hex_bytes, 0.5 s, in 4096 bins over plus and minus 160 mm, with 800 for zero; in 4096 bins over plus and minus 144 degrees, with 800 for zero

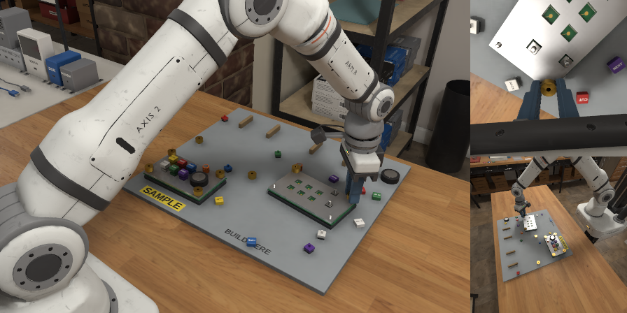R 248 607 745, 1 100 0, -5 0 100, 19. Base. Camera 1508, 0 57 82, 100 0 0

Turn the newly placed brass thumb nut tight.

7FE80080080380BB59E98800800800
